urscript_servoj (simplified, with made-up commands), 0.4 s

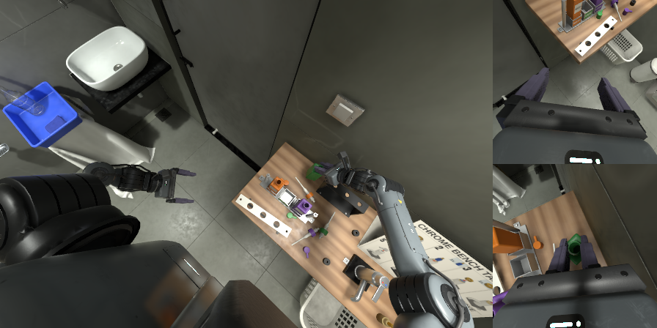R joints 59 19 -86 50 -41 12 -140, 604 -50 1029, 16 60 -78, 97 -26 0, 24. L joints -65 20 33 131 -57 -5 -172, 166 292 1102, 47 -52 -71, -76 -65 -3, 94. Torso joints 711. Base. Camera 200 34 1816, 24 21 -95, 66 -76 0
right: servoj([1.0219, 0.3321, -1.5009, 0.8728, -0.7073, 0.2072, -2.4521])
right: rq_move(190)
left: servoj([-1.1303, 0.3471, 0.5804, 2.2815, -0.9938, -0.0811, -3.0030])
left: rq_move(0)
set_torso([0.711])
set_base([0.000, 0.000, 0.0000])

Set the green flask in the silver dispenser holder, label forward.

right: servoj([1.0021, 0.4492, -1.4631, 1.0790, -0.7163, 0.1130, -2.3900])
right: rq_move(211)
left: servoj([-1.1311, 0.3462, 0.5799, 2.2817, -0.9936, -0.0812, -3.0038])
set_base([0.000, 0.000, 0.0003])
